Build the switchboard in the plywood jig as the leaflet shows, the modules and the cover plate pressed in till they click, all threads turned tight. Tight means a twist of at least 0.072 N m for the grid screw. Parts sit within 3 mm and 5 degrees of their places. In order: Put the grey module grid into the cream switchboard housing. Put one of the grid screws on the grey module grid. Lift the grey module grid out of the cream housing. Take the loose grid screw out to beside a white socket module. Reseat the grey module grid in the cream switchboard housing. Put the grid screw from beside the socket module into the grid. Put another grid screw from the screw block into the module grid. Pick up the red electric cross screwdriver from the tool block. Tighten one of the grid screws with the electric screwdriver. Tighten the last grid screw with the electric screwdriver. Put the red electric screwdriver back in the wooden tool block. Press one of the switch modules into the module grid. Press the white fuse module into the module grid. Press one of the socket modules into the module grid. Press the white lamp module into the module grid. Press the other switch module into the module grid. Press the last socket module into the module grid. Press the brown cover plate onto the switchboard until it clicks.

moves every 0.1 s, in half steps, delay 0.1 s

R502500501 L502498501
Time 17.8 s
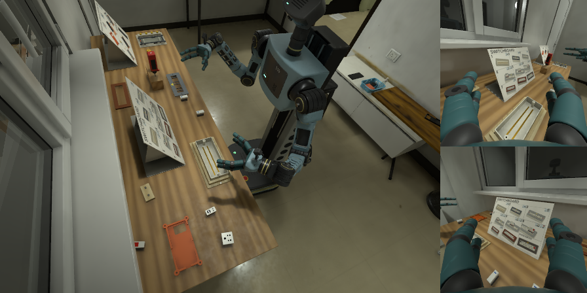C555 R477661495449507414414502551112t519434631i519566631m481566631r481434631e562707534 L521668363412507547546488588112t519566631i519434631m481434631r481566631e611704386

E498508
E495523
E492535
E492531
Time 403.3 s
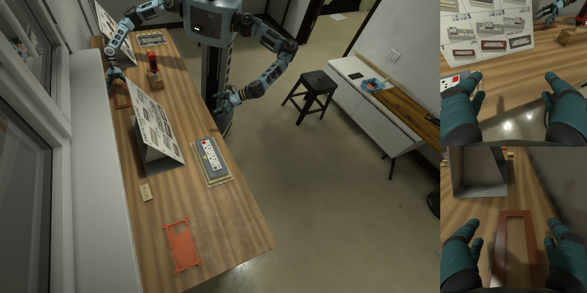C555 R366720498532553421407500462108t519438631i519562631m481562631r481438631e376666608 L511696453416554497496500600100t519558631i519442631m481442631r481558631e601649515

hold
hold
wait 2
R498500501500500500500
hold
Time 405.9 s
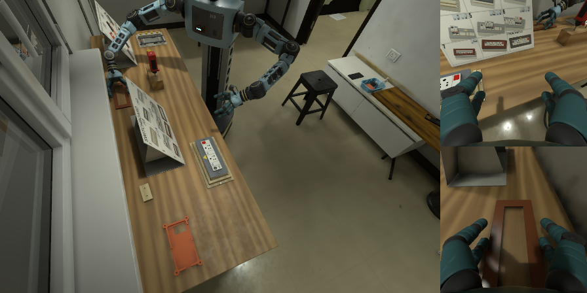C555 R365727498532555423408500461082t519451631i519550631m481552631r481448631e378670605 L512697453415553497496500600100t519558631i519442631m481442631r481558631e601649515

Rt500509500i500488500m500486501r500515501
Rt500523498i500467496m500462497r500537497
R489510509500500500500t500535493i500449486m500443487r500556487
R489506509t500493500i500508499m500494499r500505499
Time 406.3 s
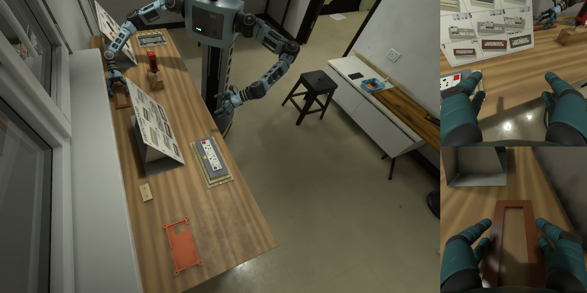C555 R365727498532555423408500461060t519461631i519538632m481551631r481450631e378670605 L512697453415553497496500600100t519558631i519442631m481442631r481558631e601649515

R489494509
R490478508499500498500t500475503m500493500r500505500
R502452510491500495500m500491500r500507500
R493504505500500500500i500507500m500490501r500509501
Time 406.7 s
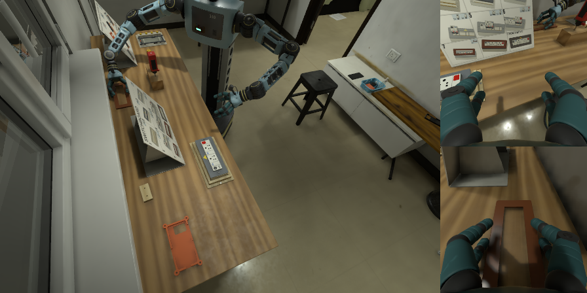C555 R366726498533555424408500461066t519457631i519539631m481552630r481449630e377669606 L512697452415553497496500600100t519558631i519442631m481442631r481558631e601649515

Rm500489501r500510501
Rm500488501r500511501
Rm500487501r500512501
R493514503r500513501
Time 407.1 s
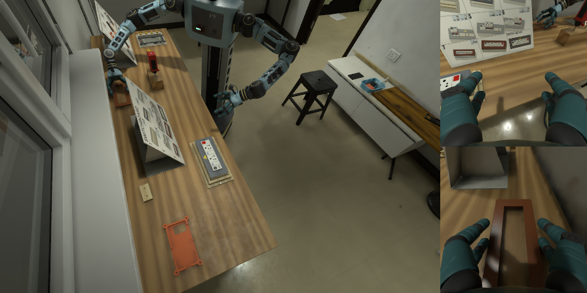C555 R366725499533555423408500461075t519454631i519546631m481551630r481449630e377669606 L512696453415553497496500600100t519558631i519442631m481442631r481558631e601649515

R492504501499500498500m500486501r500514501
R492504501m500488500
Rm500497500r500506500
Rm500499500r500504500
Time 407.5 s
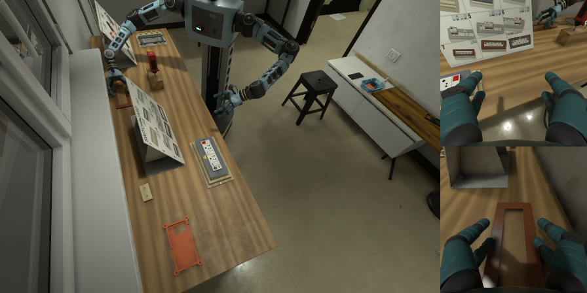C555 R366725499533555423408500460075t519454631i519546631m481541631r481458631e377669606 L512696453415553497496500600100t519558631i519442631m481442631r481558631e601649515

Rm500499500r500503500
Rm500501500r500502500
Rr500501500
Rm500501500r500499500
Rm500502500r500497500
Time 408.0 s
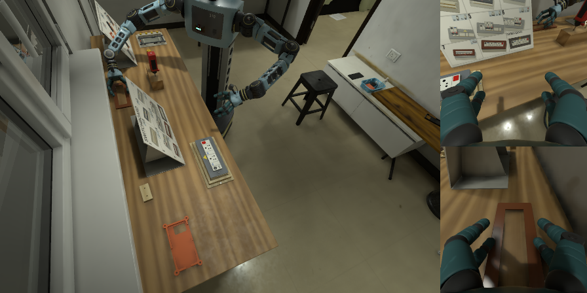C555 R366725498533555423408500460075t519454631i519546631m481543631r481459631e377669606 L512696453415553497496500600100t519558631i519442631m481442631r481558631e601649515

Rm500503500r500496500 E499500
Rm500503500r500496500 E484498
E455493
Rr500498500 E423487
E399483
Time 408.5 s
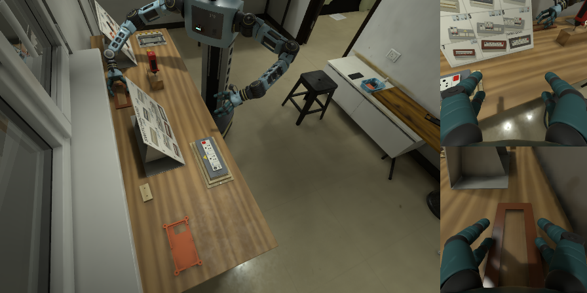C555 R366725498533555423408500460075t519454631i519546631m481545631r481455631e377669605 L512696453415553497496500600100t519558631i519442631m481442631r481558631e601649515

E394482
E409485
E441490
hold
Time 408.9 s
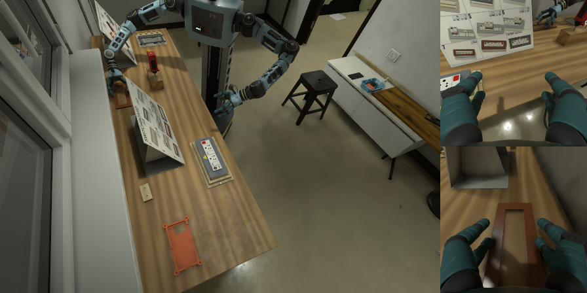C555 R366725498533555423408500460075t519454631i519546631m481546631r481454631e377669605 L512696453415553497496500600100t519558631i519442631m481442631r481558631e601649515

hold
hold
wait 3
R492504502t500495500i500505500m500505500r500495500
R491500503t500484500i500516500m500517500r500484500
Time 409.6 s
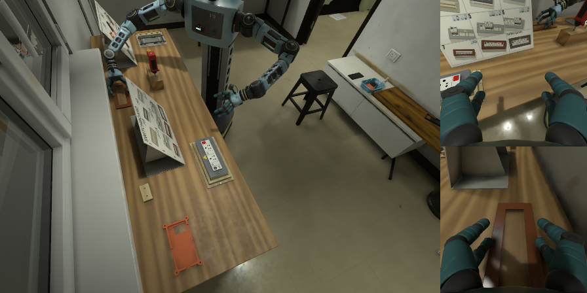C555 R366725498533555423408500460075t519454631i519546631m481546631r481454631e377669605 L512696453415553497496500600100t519558631i519442631m481442631r481558631e601649515

R488500507500502500500m500516500
R485498509500504500500
hold
R486500510500504500500
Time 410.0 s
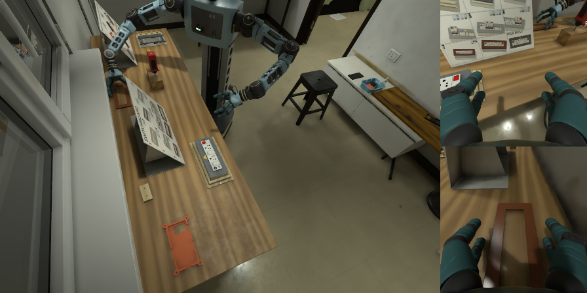C555 R366725498533555423408500461105t519439631i519560631m481561631r481440632e377669606 L512696452416553497496500600100t519558631i519442631m481442631r481558631e601649515

hold
hold
hold
hold
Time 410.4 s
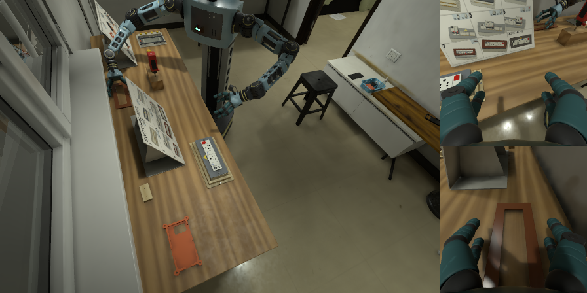C555 R366725498532555423408501462107t519438631i519561631m481562631r481439631e377668607 L512697452416553497496499600100t519558631i519442631m481442631r481558631e601649515

R487508508
R489518510
R489524510
R491528511
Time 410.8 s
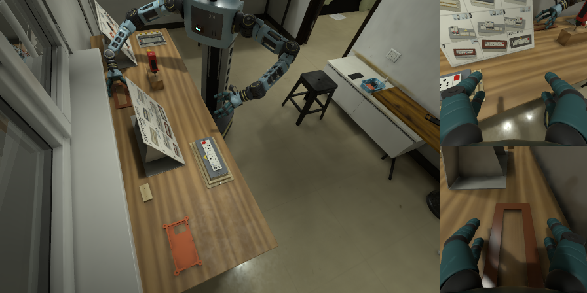C555 R366725498532555423408500462107t519438631i519561631m481562631r481439631e377668607 L512697452415553497496500600100t519558631i519442631m481442631r481558631e601649515

R490522508
hold
hold
hold
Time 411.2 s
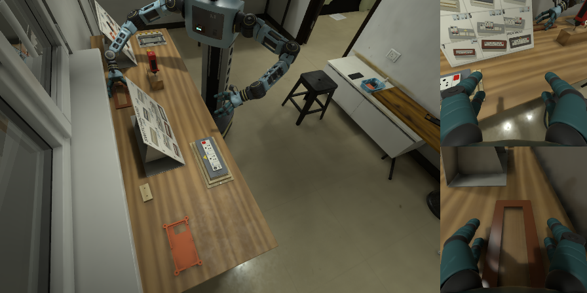C555 R366727499531555422407499462107t519438631i519561631m481562631r481439631e378670606 L512697453415553497496500600100t519558631i519442631m481442631r481558631e601649515

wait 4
Rt500512500i500488500m500488500r500511500
hold
Rt500511500i500489500m500489500r500511500
Rt500503500i500495500m500495500r500505500
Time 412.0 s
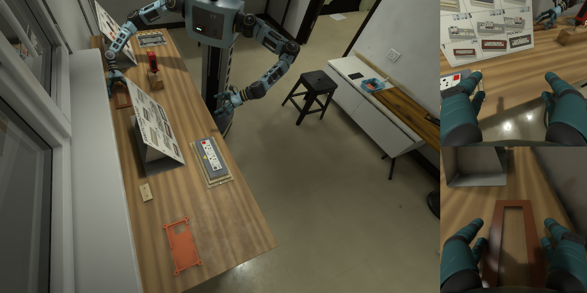C555 R366727499531555422407499462091t519447632i519554632m481554632r481446632e378670606 L512697453415553497496500600100t519558631i519442631m481442631r481558631e601649515

Rt500514500i500477500m500476500r500524500
Rt500528498i500457494m500455494r500545494
Rt500536494i500446485m500441486r500558486
Rt500490499i500515499m500497499r500503499
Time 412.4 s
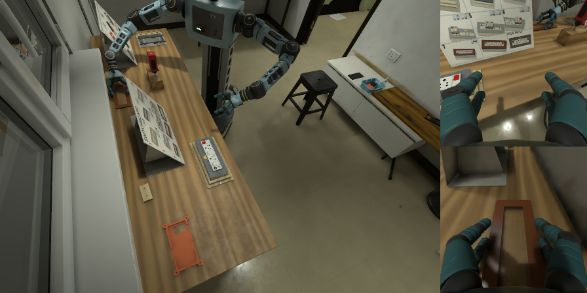C555 R366727499531555422407499462055t519462632i519534632m481551631r481449631e378670606 L512697453415553497496500600100t519558631i519442631m481442631r481558631e601649515

Rt500477501
Rm500496499r500504499
Ri500520500
Rm500494501r500506501
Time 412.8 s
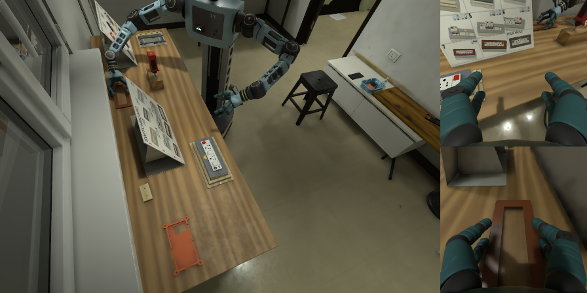C555 R366727499531555422407499462070t519455631i519541632m481552630r481448630e378670606 L512696453415553497496500600100t519558631i519442631m481442631r481558631e601649515

Rm500493501r500507501
Rm500492501r500508501
Rr500509501
Rm500491501
Rm500490501r500510501
Rr500511501
Rm500489501
R488506507m500488501r500512501
R488498507
R488488507m500487501r500513501
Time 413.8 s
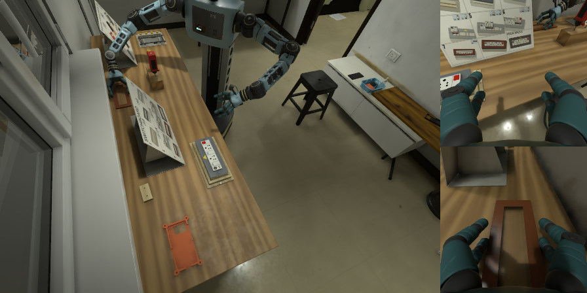C555 R366727499531555422407500462080t519452631i519548631m481551630r481449630e378670606 L512696453415553497496500600100t519558631i519442631m481442631r481558631e601649515

R487480506r500514501
R484480506m500486502
R495506504498500499500m500485502r500515501
Rm500484502
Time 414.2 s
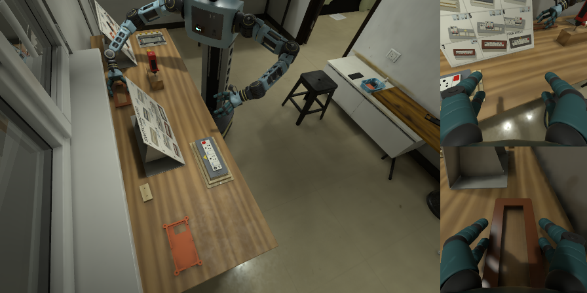C555 R366725499532555423408501462080t519452631i519548631m481551630r481449630e377669607 L512696452415553497496500600100t519558631i519442631m481442631r481558631e601649515

Rm500484501r500516501
R497516505501500498500m500483501
R494512506r500517501
R497502501498500499500m500482500
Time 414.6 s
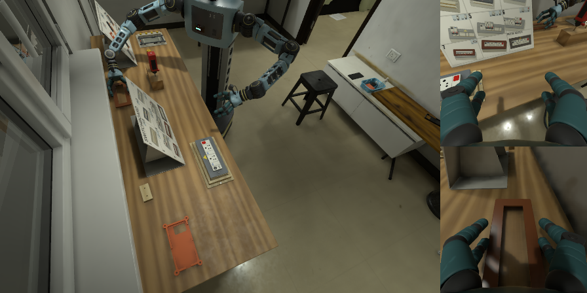C555 R366725499532554422408500462080t519452631i519548631m481551631r481449631e377669607 L512696453415553497496500600100t519558631i519442631m481442631r481558631e601649515

R501498498r500518501
R508496495m500481500
R510496495m500481500r500519501
Rm500495500r500500501
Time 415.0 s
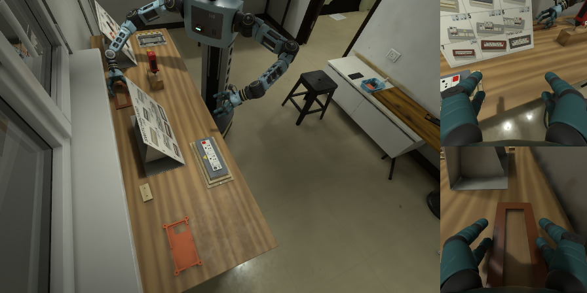C555 R367725498532554422408500462080t519452631i519548631m481542632r481459632e377669607 L511696453416553497496500600100t519558631i519442631m481442631r481558631e601649515

Rm500502500r500492500
Rm500507500r500488500
Rm500510500r500488499
R501498503m500511500r500493499
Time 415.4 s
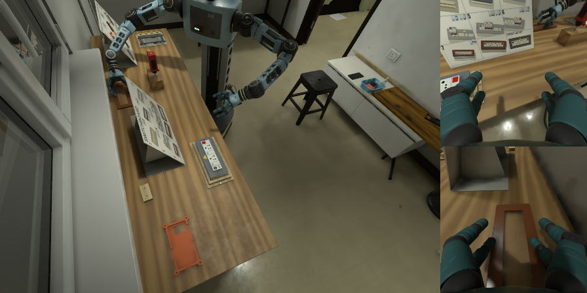C555 R368725498532554422408500462080t519452631i519548631m481537631r481458632e377669607 L511696453416554497496500600100t519558631i519442631m481442631r481558631e601649515

Rr500497499
hold
hold
hold
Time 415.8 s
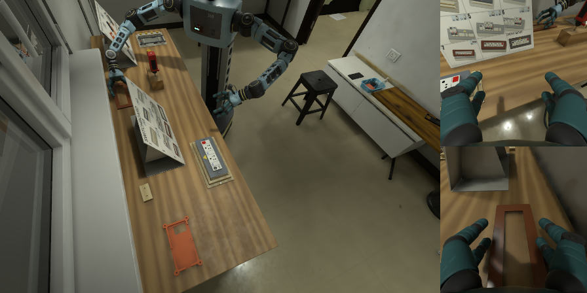C555 R368725498532554422408500462080t519452631i519548631m481547632r481452631e377668607 L511696453416554497496500600100t519558631i519442631m481442631r481558631e601649515

R503494499t500496500i500504500m500504500r500496500
R506490499t500486500i500514500m500514500r500486500
R503490499505498503500
R502494501511498505500
R499496502516498508500
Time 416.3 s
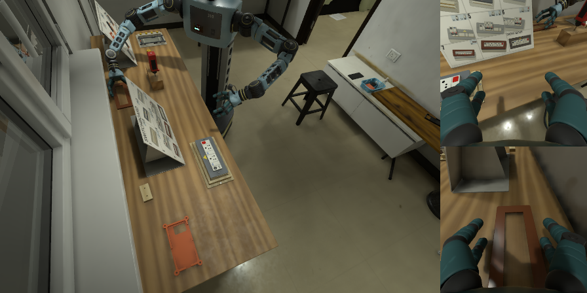C555 R368724497532554423408500462101t519441631i519558631m481558632r481442631e377668607 L511696453416554497496500600100t519558631i519442631m481442631r481558631e601649515

R496498502519498508500
R496498502521496509500
R496498502522496510500
R496498502521496509500
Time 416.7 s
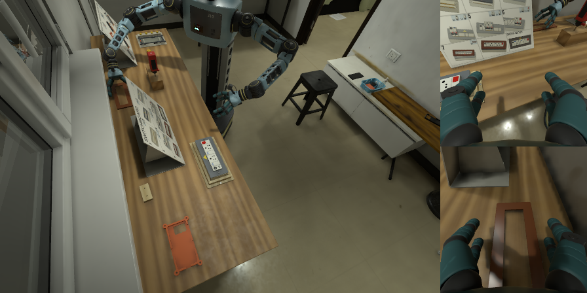C555 R368723497531563429408500460108t519438631i519562631m481562631r481438631e376665605 L511696453416554497496500600100t519558631i519442631m481442631r481558631e601649515

R496498502518498509500
R498500503516498508500
R498500503513498506500
R498510503
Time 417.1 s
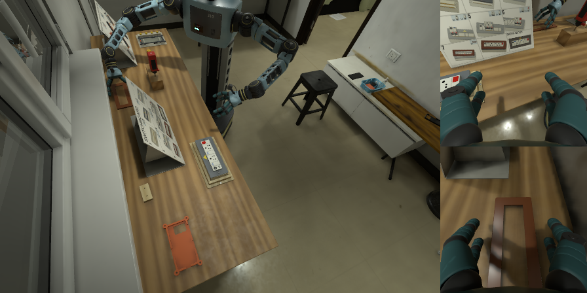C555 R367724498529572437409500459108t519438631i519562631m481562631r481438631e375663603 L511696453416554497496500600100t519558631i519442631m481442631r481558631e601649515

R499518502503500502500
R501522503
R501520503
R502514501
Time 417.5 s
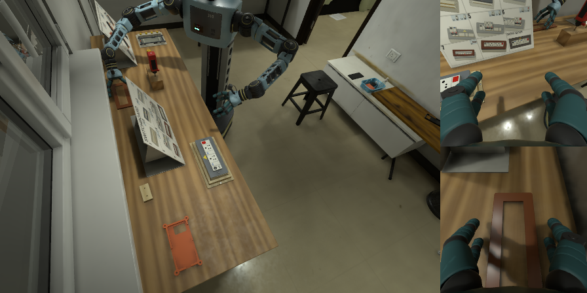C555 R367726498528574439409500458108t519438631i519562631m481562631r481438631e375664601 L511696453416554497496500600100t519558631i519442631m481442631r481558631e601649515

hold
R502502501
hold
hold
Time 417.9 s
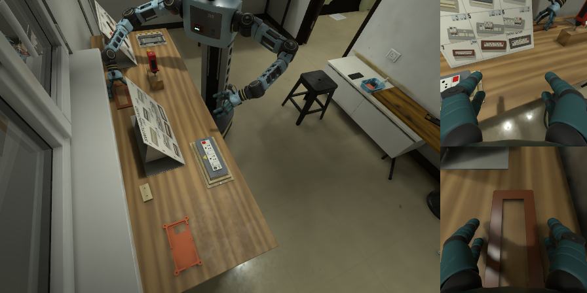C555 R367728498528574439409500458108t519438631i519562631m481562631r481438631e375665601 L511696453416554497496500600100t519558631i519442631m481442631r481558631e601649515

hold
Rm500500499
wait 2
Rt500512500i500488500m500489500r500512500
Rm500487500
Rt500512500i500489500m500487501r500513500
Rt500503500i500494500m500491501r500508501
Rt500516500i500475500m500472500r500527500
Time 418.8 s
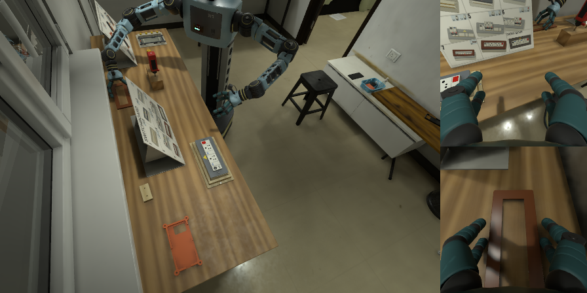C555 R367728498528574439409500458086t519449631i519551631m481553631r481447631e375665601 L511696453416554497496500600100t519558631i519442631m481442631r481558631e601649515

Rt500529497i500456493m500453493r500547494
Rt500533495i500451488m500446488r500554489
Rt500489500i500515499m500498500r500504500
Ri500532503m500498500
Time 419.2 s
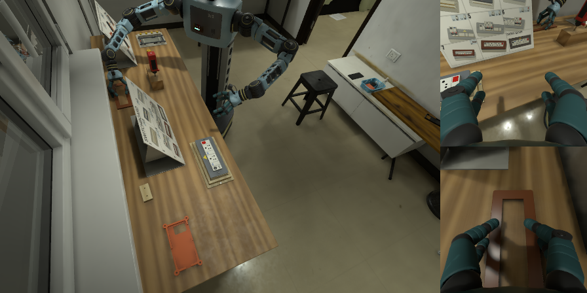C555 R367727498528574439409500458025t519475629i519516628m481550631r481449631e375665601 L511696453416554497496500600100t519558631i519442631m481442631r481558631e601649515

Rm500497500r500505500
Rm500495500r500506500
Rm500494500r500507500
Rm500493501
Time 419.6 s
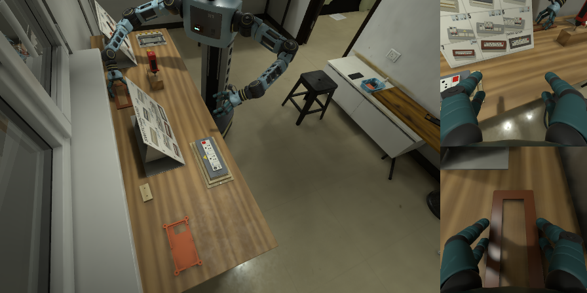C555 R367728498528574439409500458076t519453631i519545632m481552631r481448631e375665601 L511696453416554497496500600100t519558631i519442631m481442631r481558631e601649515

Rm500492501r500508501
Rm500491501r500509501
hold
Rm500490501r500510501
Rm500489501r500511501
Rm500488501
Rr500512502
Rm500487501
Rm500486501r500513502
Rm500486501r500514501
Rm500485501
Rr500515501
Rm500484501
Rr500516501
Rm500483501r500517501
Rm500482501
R502498501r500518501
R502492501m500481501
R503484502r500519500
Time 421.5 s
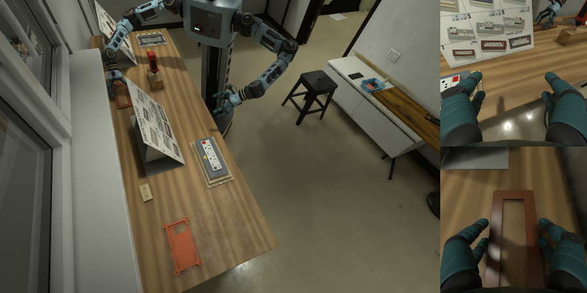C555 R367728498528575439409500458079t519452631i519547631m481551631r481449631e375665601 L511696453416554497496500600100t519558631i519442631m481442631r481558631e601649515

R507476504m500481501r500520500
R507480504m500480501
Rr500521500
Rm500479500
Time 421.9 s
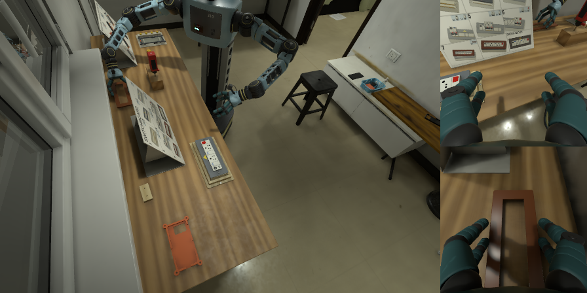C555 R368725498528574439409500458079t519452631i519547631m481551631r481449631e375663602 L511696453416554497496500600100t519558631i519442631m481442631r481558631e601649515

Rm500478500r500522500
hold
Rm500477500
Rr500523500
R501498503m500476499r500524499
R501496503
Rm500475499
Rr500525499
Rm500474499
Rr500526499
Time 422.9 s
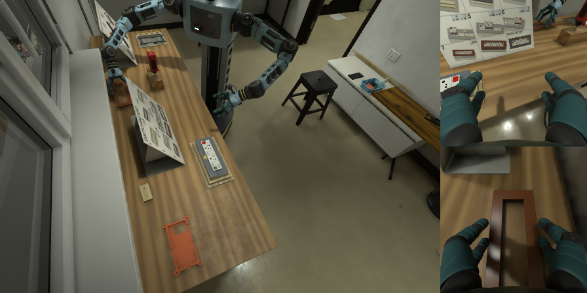C555 R368724498528574439409500458079t519452631i519547631m481551631r481449631e375663602 L511696453416554497496500600100t519558631i519442631m481442631r481558631e601649515

Rm500473499
Rr500527499
hold
Rm500472498r500528498
hold
Rm500471498r500529498
hold
Rm500470498r500530498
hold
Rm500469498r500531498
R505498503
R527496513m500468498
R554492523m500468497r500532497
R580488535
R594476540m500467497r500533497
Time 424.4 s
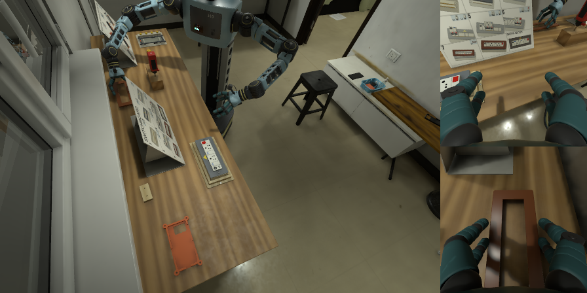C555 R371724500527575439409500458079t519452631i519547631m481550631r481449631e374662605 L511696453416554497496500600100t519558631i519442631m481442631r481558631e601649515

R589448536
R572414525m500466497r500534497
R549386513
R529368502m500466496
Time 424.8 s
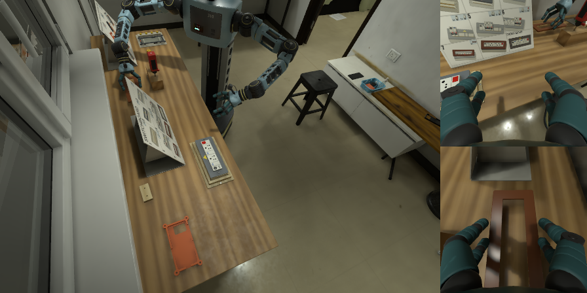C555 R385717505527574439409499459079t519452631i519547631m481550631r481450631e373655613 L511696453416554497496500600100t519558631i519442631m481442631r481558631e601649515

R517358497m500465496r500535497
R510354495
R509352494r500536496
R506350494m500464496
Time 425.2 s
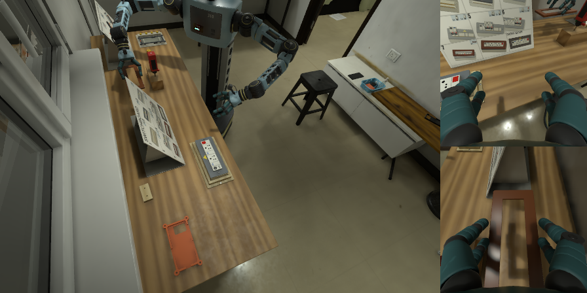C555 R389695505527574439409499459079t519452631i519548631m481550631r481450631e372649615 L511696453416554497496500600100t519558631i519442631m481442631r481558631e601649515

R509352494r500537496e494482472
R515354491
R539368480500496500500m500463496r500538496
R567388470500492500500m500463496
